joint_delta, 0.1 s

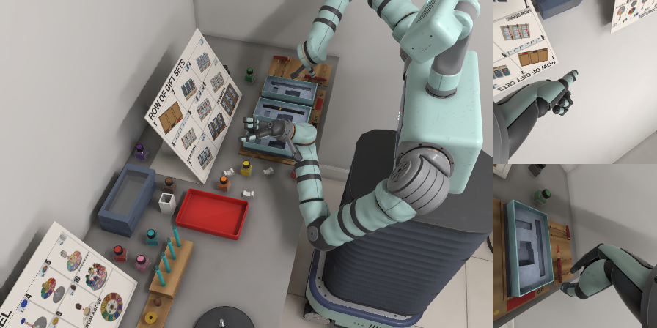R joints 102 72 -106 129 120 -128 173, 377 -317 135, -33 -20 -92, 54 -84 -1, 11, tips 13 22 104, 13 56 105, 5 36 62. L joints 38 13 -51 105 -62 -99 -49, 470 100 301, 18 42 89, -97 -5 22, 0, tips 54 -80 67, 19 -41 57, 4 -41 60. Torso joints 238. Base. Camera 274 865 1142, 16 -59 -79, -96 -27 0

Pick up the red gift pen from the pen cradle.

R452506476411496524485502t500498500i500502500m500499500 L500500500500500500500500t500500500i500500500m500500500 B500500500
